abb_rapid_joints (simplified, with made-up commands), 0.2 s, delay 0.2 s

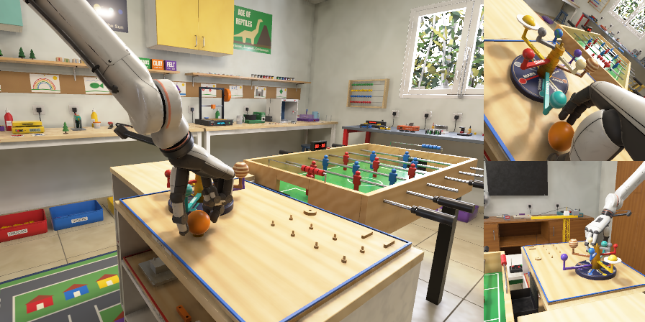R joints 24 16 123 55 34 -109, 569 -109 828, 0 1 -100, 92 38 0, 67, tips 21 22 176, 33 110 178, 9 111 178, -14 57 94, -30 55 84. Torso joints 452. Base. Camera 292 -677 1101, 56 80 -21, 82 -57 2
MoveAbsJ [23.8,16.3,122.7,55.2,33.6,-109.0], v10, fine, tool0;
g_MoveTo 67.0;
Set_thumb [21.2,22.4,176.4];
Set_index [33.4,110.2,177.9];
Set_middle [8.8,111.1,178.1];
Set_ring [-14.2,56.9,93.5];
Set_little [-30.3,55.4,84.1];
Set_torso [451.7];
Set_base [0.0,0.0,0.0];

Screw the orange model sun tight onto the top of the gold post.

MoveAbsJ [23.8,16.3,122.8,55.6,33.5,-109.4], v10, fine, tool0;
g_MoveTo 57.2;
Set_thumb [21.2,27.4,176.4];
Set_index [33.4,104.9,177.9];
Set_middle [8.8,105.7,178.1];
Set_ring [-14.6,57.7,92.8];
Set_little [-29.9,55.4,84.2];
Set_base [0.1,-0.1,0.0];
